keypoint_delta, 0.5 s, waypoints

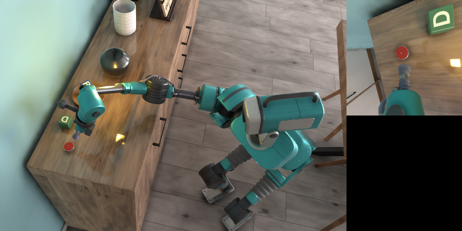R -264 1009 566, -41 90 -13, 17 21 96, 40. Camera 1898, 7 83 56, 100 -8 0

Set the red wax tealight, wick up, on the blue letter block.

R470547489507509540494492463
